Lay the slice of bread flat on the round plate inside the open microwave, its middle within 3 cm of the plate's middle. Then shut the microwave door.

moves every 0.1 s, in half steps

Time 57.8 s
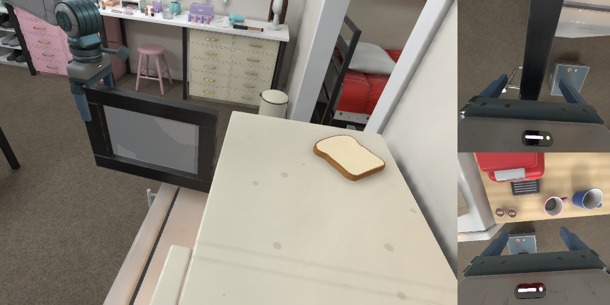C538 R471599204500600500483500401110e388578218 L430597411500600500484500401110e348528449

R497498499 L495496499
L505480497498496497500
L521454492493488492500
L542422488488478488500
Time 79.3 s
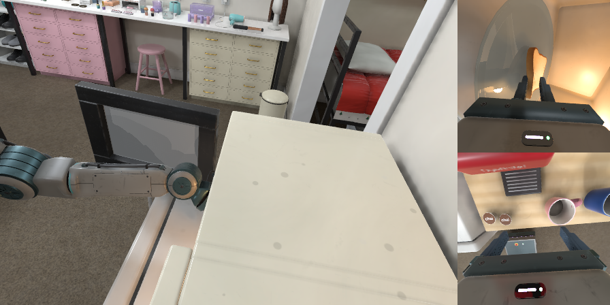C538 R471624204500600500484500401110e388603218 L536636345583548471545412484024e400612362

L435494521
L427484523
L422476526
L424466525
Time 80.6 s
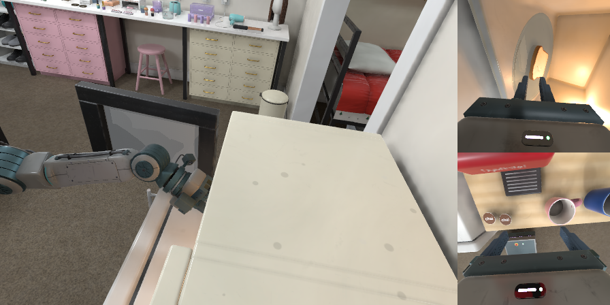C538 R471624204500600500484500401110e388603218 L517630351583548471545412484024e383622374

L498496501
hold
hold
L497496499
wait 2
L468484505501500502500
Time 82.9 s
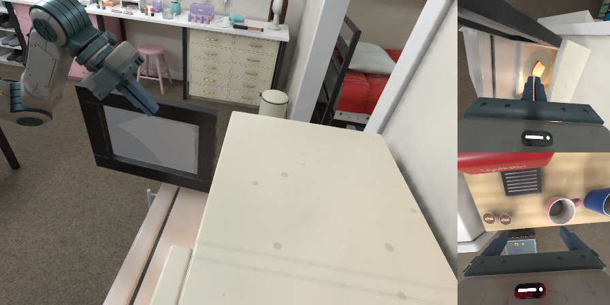C538 R471624204500600500484500401110e388603218 L473574378566575496575434495003e383599413

L481468631502490529500
L487482637502492527500
L492490636501492525500
L493508624502494522500
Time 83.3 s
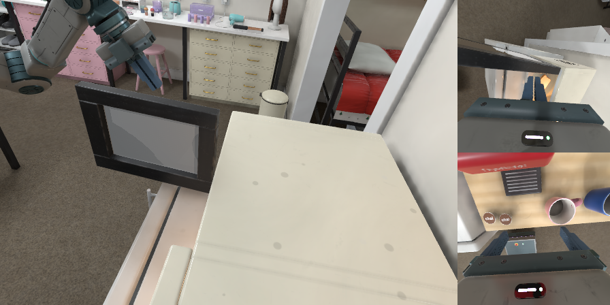C538 R471624204500600500483500401110e388603218 L472572400554584499584446499003e378583427

L495530606500494519500
L495556576501496513500
L496574547
L497578525
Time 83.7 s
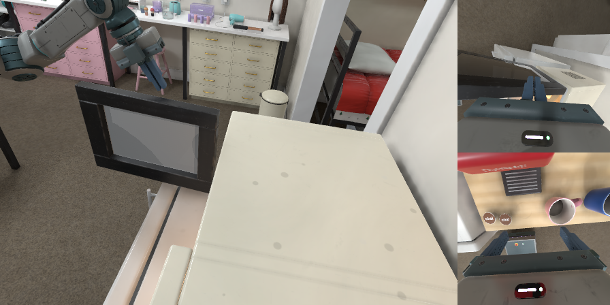C538 R471624204500600500484500401110e388603218 L472581412547588501588453500003e371578434

L497570514
L497546507500500500500
hold
L496506498
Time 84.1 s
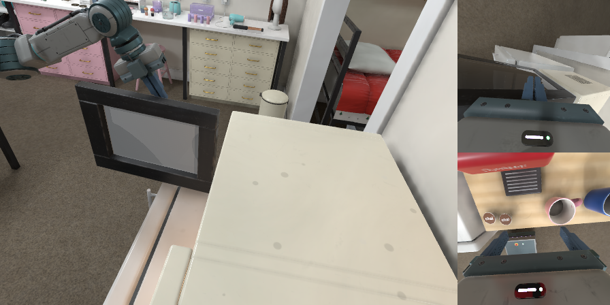C538 R471624204500600500484500401110e388603218 L472589414547588501588453500003e367578436

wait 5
L496498498
hold
hold
L493498485
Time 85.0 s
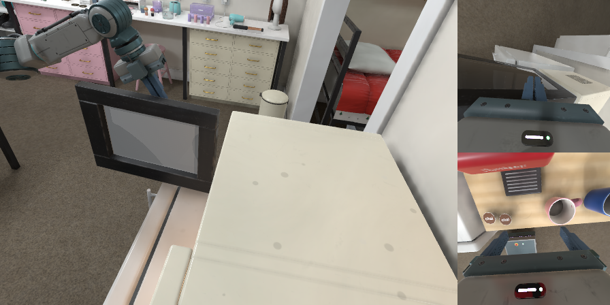C538 R471624204500600500484500401110e388603218 L472589414547588501588453500003e367579436

L490500471
L486500457499500498500
L482498448500500496500
L478496434500500493500
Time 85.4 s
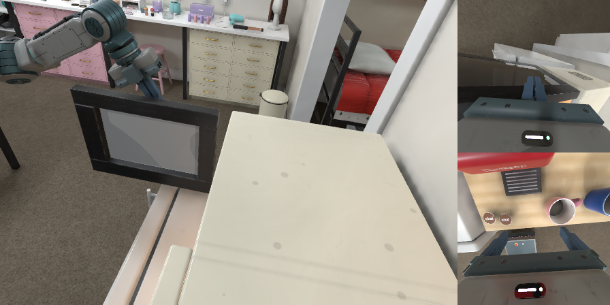C538 R471624204500600500484500401110e388603218 L470590407548588500588452501003e367581435

L476496419501500490500
L478496406500502488500
L483496398499502487500
L492496395499502487500
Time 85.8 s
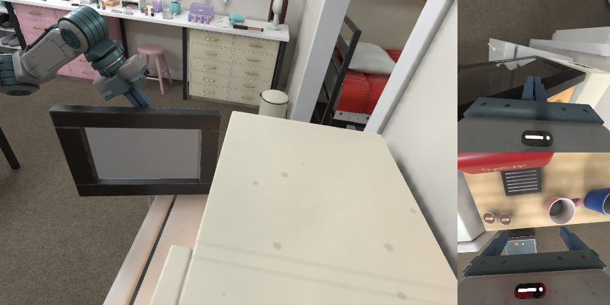C538 R471624204500600500483500401110e388603218 L467590393553585500585447500003e368587431

L498496393501502486500
L508496390501502486500
L514496388501502486500
L521496389499502487500
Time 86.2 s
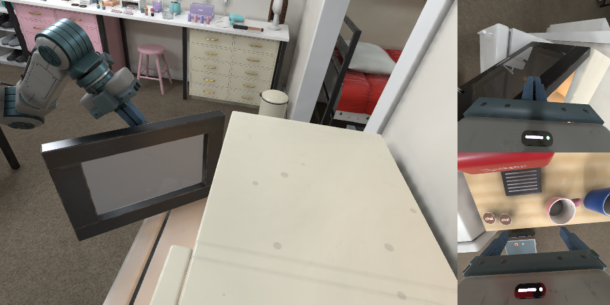C538 R471624204500600500484500401110e388603218 L469590376560580500580440499003e376603414

L528496392500500488500
L535496399500500488500
L539496406500500488500
L542498416499502491500
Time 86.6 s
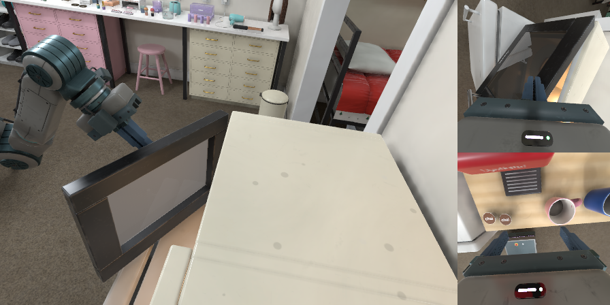C538 R471624204500600500484500401110e388603218 L475590360565576499576435499003e385615388

L544496422500502493500
L544496431
L544496438
L542498446
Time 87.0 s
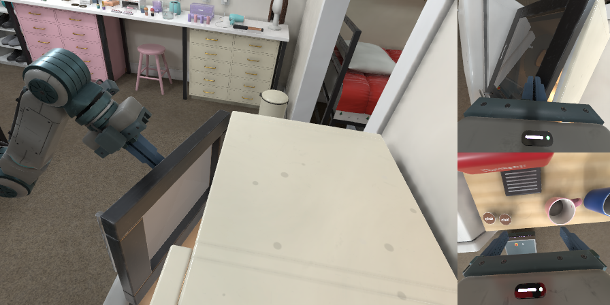C538 R471624204500600500484500401110e388603218 L482590349566575499575434498003e390618369

L540496454
L537498461
L535496465
L532496469
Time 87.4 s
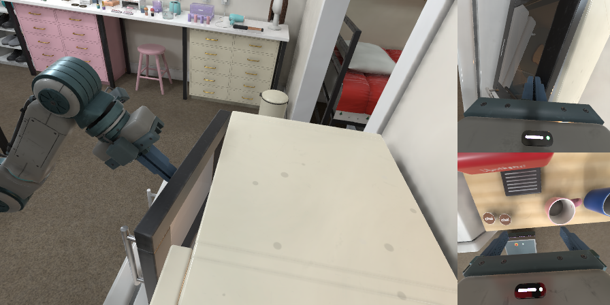C538 R471624204500600500484500401110e388603218 L489590342566575499575434498003e394617358

L529496471
L526496477
L521498480499502498500
L514498489
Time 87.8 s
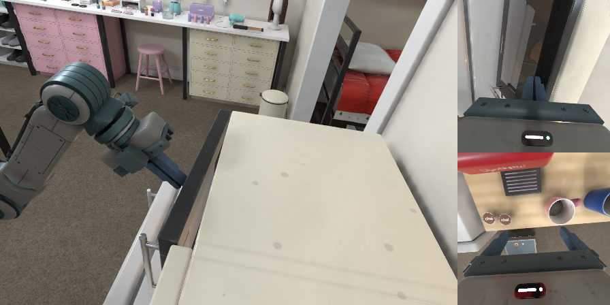C538 R471624204500600500484500401110e388603218 L493590339566575499575434498003e397616352

hold
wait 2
L497496499
hold
L486496499500500496540
